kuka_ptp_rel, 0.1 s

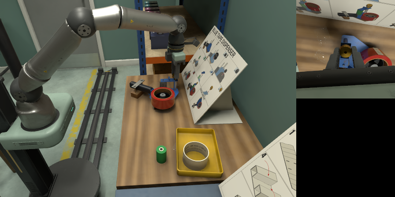R joints 3 44 24 65 -17 74 -171, 667 116 107, 0 0 -100, 20 -98 0, 27. Torso joints 391. Base. Camera 539 -724 589, 0 81 -59, 100 -3 -5

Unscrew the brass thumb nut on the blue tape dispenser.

GRIP(0.0)
